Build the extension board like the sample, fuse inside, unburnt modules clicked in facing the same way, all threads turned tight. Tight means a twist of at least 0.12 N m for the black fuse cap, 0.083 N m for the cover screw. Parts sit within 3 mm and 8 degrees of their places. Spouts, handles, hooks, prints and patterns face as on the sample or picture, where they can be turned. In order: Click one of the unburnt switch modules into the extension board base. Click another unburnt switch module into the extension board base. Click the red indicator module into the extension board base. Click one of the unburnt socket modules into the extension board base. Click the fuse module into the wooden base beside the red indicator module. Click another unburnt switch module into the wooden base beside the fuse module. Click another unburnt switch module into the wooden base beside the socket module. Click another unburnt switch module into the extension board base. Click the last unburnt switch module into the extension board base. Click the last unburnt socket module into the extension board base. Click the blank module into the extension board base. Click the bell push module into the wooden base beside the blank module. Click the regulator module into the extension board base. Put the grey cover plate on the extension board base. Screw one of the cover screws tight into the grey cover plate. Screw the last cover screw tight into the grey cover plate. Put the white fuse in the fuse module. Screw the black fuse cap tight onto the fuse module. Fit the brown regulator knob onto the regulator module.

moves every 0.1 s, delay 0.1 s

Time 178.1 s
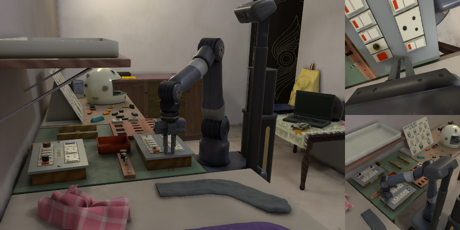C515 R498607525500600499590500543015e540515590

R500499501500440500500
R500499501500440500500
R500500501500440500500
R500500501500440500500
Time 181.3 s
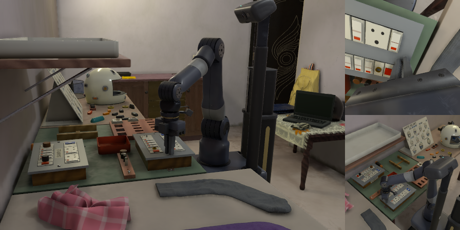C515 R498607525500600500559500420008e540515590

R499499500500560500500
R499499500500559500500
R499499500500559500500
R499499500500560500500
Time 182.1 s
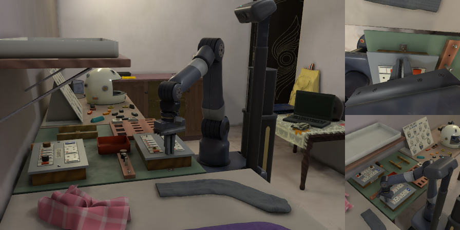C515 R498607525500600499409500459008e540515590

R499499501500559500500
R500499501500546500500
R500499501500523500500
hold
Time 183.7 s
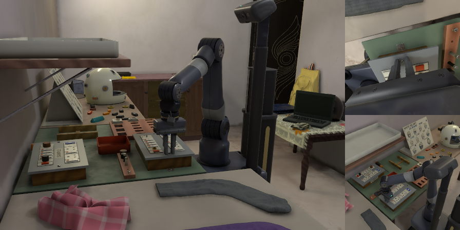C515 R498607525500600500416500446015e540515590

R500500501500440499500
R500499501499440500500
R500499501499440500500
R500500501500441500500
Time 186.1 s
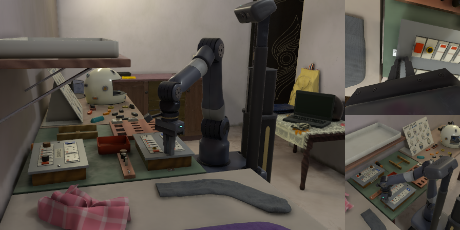C515 R498607525500600500432501573015e540515590

R500500501500500500485
hold
hold
hold
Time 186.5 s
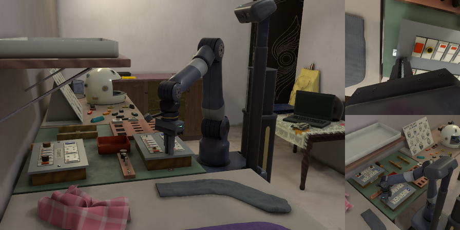C515 R498607525500600500432501573008e540515590

R500500501500504500500
R500500501500525500500
R500500501500547500500
R500500501500557500500
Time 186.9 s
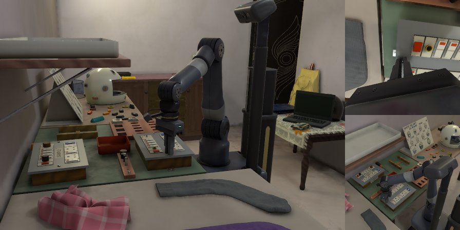C515 R498607525501600500452501588008e540515590

R500500501500559500500
R500500501500560500500
R501500500500560500500
R500500500500560500500
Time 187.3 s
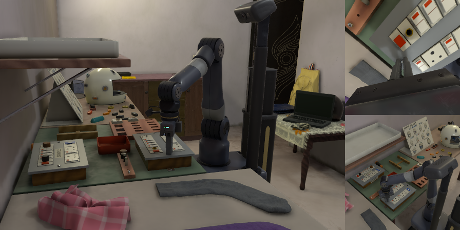C515 R498607525500600499537501593008e540515591

R500500500500560500500
R500500500500559500500
R500500500500560500500
R500500500500559500500
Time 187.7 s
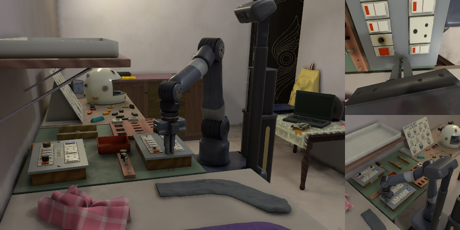C515 R498607525500600500596500529008e540515591

R500499500500560500500
R500499500500559500500
R500499500500560500500
R499499500499560500500
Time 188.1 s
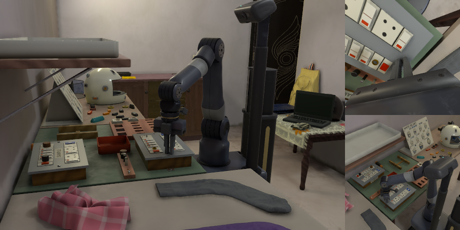C515 R498607525500600500582500443008e540515590

R499499500499559500500
R499499500499561500500
R499499500500561500500
R499499500500559500500
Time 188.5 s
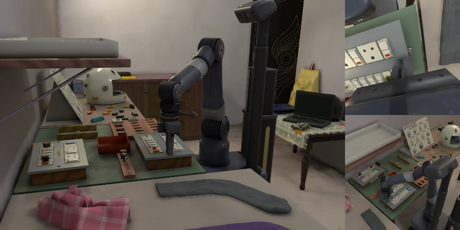C515 R498607525501600500507500400008e540515590

R499499500500559501500
R499499500500560501500
R499499501500560500500
R499499501500560500500
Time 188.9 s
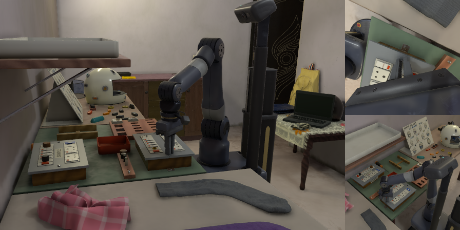C515 R498607525500600500427500431008e540515590

R499499501500560500500
R499499501500561500500
R500499501500555500500
R500499501500535500500
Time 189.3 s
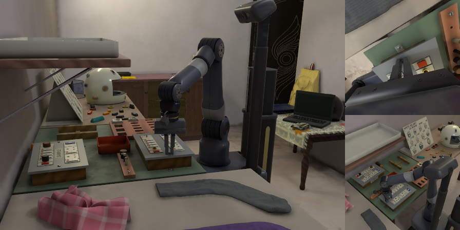C515 R498607525500600499401500513008e540515590

hold
R500499501500502500500
hold
hold
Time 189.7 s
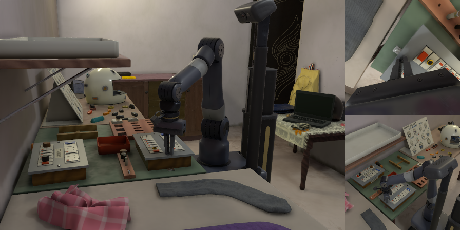C515 R498607525500600500406500533008e540515590

R500499501500500500510
R500499501500500500507
hold
hold
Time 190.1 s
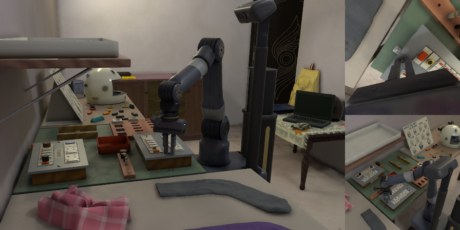C515 R498607525500600500406500533015e540515590

R500500501500496500500
R500500501500475500500
R500500501500453500500
R500499501500442500500
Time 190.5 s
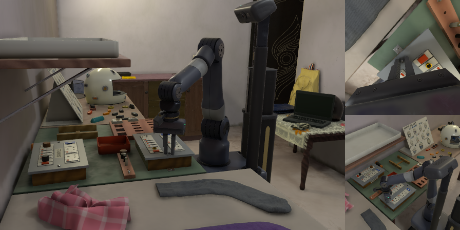C515 R498607525500600500400500498015e540515590

R500499501500441500500
R500499501500440500500
R500500501500440500500
R500500501500441499500
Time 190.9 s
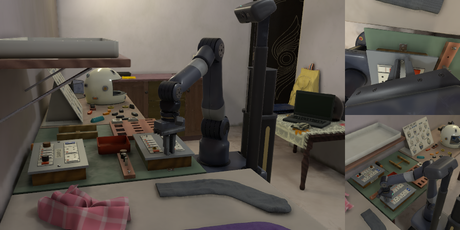C515 R498607525500600500438500422015e540515590

R500499501500440499500
R500499501499440500500
R500499501499440500500
R500500501500441500500
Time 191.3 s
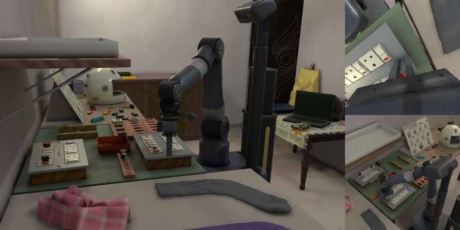C515 R498607525500600499523499403015e540515591

R500500501500441500500
R500500501500441500500
R500499501500441500500
R500499500500441500500
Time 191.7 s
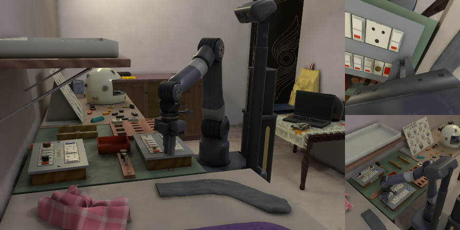C515 R498607525500600500590499456015e540515590

R500499501500441500500
R500500501500440500500
R500500501500440500500
R500500501499441500500
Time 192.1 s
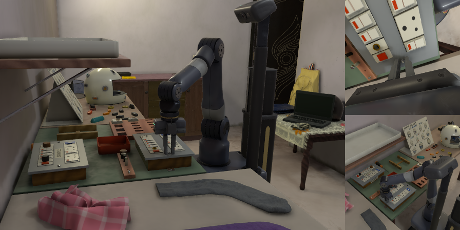C515 R498607525500600500591500541015e540515590

R500499501499445500500
R500499501500465500500
hold
R500500501500498500500
